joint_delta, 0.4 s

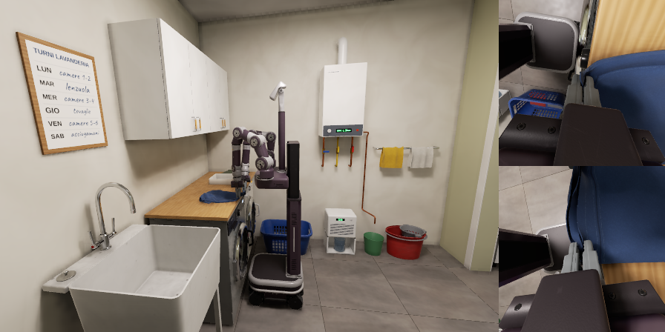R joints -8 -8 77 104 84 32 -162, 260 -43 921, -2 53 -85, 100 -4 -5, 9. L joints -25 18 37 121 -19 8 131, 279 100 915, -5 7 -100, 100 -5 -5, 6. Torso joints 771. Base. Camera -83 1735 1484, 16 -97 -19, -99 -15 -3

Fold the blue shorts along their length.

R498462475534492494512497 L500450504510481515522501 B500500500
